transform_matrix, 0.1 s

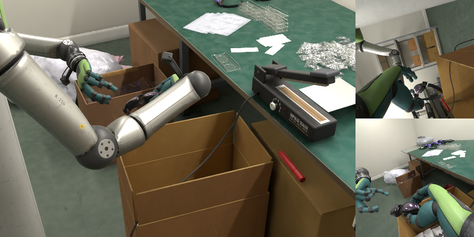R 481 20 830, -57 48 -66, 66 75 -4, 26, tips 15 21 125, 24 63 126, 6 62 125, -10 43 55, -22 42 51. L 368 136 804, 74 -55 -40, 57 82 -9, 57, tips 15 -11 125, 24 -83 126, 6 -83 125, -10 -40 66, -22 -39 60. Camera 104 -1073 1555, 31 76 -57, 92 -39 -2
right matrix: -0.479 0.664 -0.574 0.481 0.462 0.747 0.478 0.020 0.746 -0.036 -0.664 0.830; gripper: 0.026; thumb: 0.015 0.021 0.125; index: 0.024 0.063 0.126; middle: 0.006 0.062 0.125; ring: -0.010 0.043 0.055; little: -0.022 0.042 0.051
left matrix: -0.374 0.566 0.735 0.368 0.158 0.820 -0.550 0.136 -0.914 -0.089 -0.396 0.804; gripper: 0.057; thumb: 0.015 -0.011 0.125; index: 0.024 -0.083 0.126; middle: 0.006 -0.083 0.125; ring: -0.010 -0.040 0.066; little: -0.022 -0.039 0.060

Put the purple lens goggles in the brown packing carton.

right matrix: -0.479 0.667 -0.571 0.481 0.471 0.744 0.474 0.020 0.741 -0.042 -0.670 0.830; gripper: 0.011; thumb: 0.017 0.038 0.121; index: 0.023 0.053 0.123; middle: 0.006 0.056 0.123; ring: -0.010 0.044 0.055
left matrix: -0.456 0.462 0.761 0.379 0.083 0.873 -0.481 0.173 -0.886 -0.156 -0.436 0.811; index: 0.024 -0.083 0.125; middle: 0.006 -0.083 0.126; little: -0.021 -0.039 0.059
